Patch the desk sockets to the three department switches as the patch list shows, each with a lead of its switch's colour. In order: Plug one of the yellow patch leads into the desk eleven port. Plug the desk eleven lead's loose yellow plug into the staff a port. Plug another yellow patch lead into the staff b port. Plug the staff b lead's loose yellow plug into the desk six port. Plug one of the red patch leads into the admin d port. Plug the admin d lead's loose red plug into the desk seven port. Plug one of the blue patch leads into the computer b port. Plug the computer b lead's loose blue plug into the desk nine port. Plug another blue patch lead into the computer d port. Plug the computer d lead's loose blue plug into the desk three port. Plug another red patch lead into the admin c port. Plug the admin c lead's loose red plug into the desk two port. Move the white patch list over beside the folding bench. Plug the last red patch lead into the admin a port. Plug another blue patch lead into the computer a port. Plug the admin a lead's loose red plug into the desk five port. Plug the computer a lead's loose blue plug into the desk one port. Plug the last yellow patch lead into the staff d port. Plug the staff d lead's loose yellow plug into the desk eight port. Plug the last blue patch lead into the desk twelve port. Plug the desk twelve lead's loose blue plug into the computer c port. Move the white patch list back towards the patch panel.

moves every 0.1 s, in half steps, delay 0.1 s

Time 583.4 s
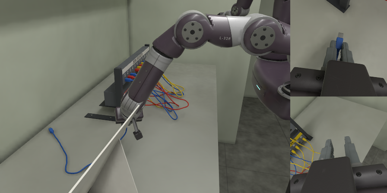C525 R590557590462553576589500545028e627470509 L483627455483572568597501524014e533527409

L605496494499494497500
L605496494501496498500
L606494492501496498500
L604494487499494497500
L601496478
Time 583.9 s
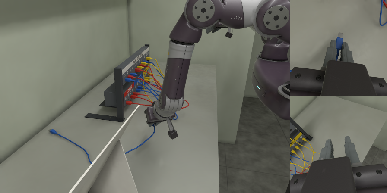C525 R590557590462553576589500545028e626470509 L512625453478572566595500531014e540515411

L598498468500498500500
L593498456
L589498447501500498500
L583500440
L578502432501502498500
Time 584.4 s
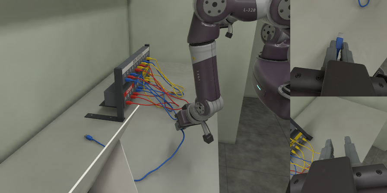C525 R590557590462553576589500545028e626470509 L537624443476573565594500534014e544513405

L575502426500504500500
L576502424
L575500426499504497500
L574500428
L569502432
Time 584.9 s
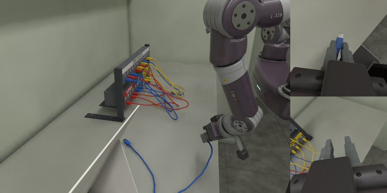C525 R590557590462553576589500545028e626470509 L557624424478572565595500532014e548517377

L560502441500504500500
L543500457
L527500474
L513502489
hold
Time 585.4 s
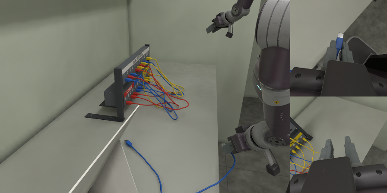C525 R590557589462553576589500545028e626470509 L570624411478572566595501530014e563519352

hold
hold
hold
hold
hold
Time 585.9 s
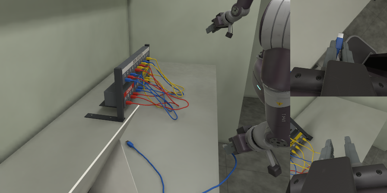C525 R590557590462553576589500545028e626470509 L570624410479572566595500530014e563519352

L498498499
hold
hold
hold
R496504491500498500500
R487510477
